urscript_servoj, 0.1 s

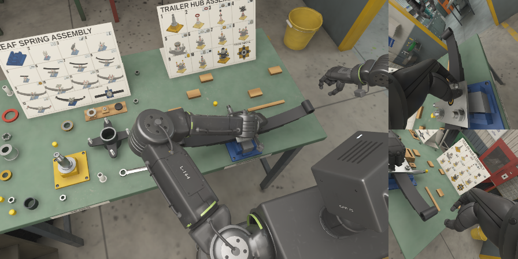R joints 128 85 -118 123 89 -60 14, 451 -311 231, 0 0 -100, 91 42 0, 13, tips 13 22 104, 13 57 105, 6 37 62, -9 34 55, -18 33 50. L joints 102 24 -116 119 53 -36 52, 421 -60 113, 9 -4 -100, -43 90 -7, 10, tips 14 -22 105, 13 -52 107, 6 -37 61, -9 -35 55, -18 -33 49. Torso joints 710. Base. Camera 38 318 988, 45 -17 -88, -30 -95 3
servoj([2.2271, 1.4877, -2.0530, 2.1459, 1.5544, -1.0533, 0.2509]) # right
rq_move(215) # right
set_thumb([0.013, 0.022, 0.104]) # right
set_index([0.013, 0.057, 0.105]) # right
set_middle([0.006, 0.037, 0.062]) # right
set_ring([-0.009, 0.034, 0.055]) # right
set_little([-0.018, 0.033, 0.050]) # right
servoj([1.7884, 0.4116, -2.0236, 2.0778, 0.9193, -0.6245, 0.9070]) # left
rq_move(225) # left
set_thumb([0.014, -0.022, 0.105]) # left
set_index([0.013, -0.052, 0.107]) # left
set_middle([0.006, -0.037, 0.061]) # left
set_ring([-0.009, -0.035, 0.055]) # left
set_little([-0.018, -0.033, 0.049]) # left
set_torso([0.710])
set_base([0.000, 0.000, 0.0000])

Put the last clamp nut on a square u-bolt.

servoj([2.2275, 1.4874, -2.0527, 2.1472, 1.5537, -1.0540, 0.2525]) # right
rq_move(214) # right
set_middle([0.006, 0.037, 0.061]) # right
set_little([-0.017, 0.032, 0.050]) # right
servoj([1.7885, 0.4137, -2.0238, 2.0799, 0.9180, -0.6250, 0.9076]) # left
rq_move(255) # left
set_thumb([0.015, -0.032, 0.104]) # left
set_index([0.014, -0.044, 0.105]) # left
set_little([-0.018, -0.034, 0.049]) # left
set_base([0.000, 0.000, 0.0003])
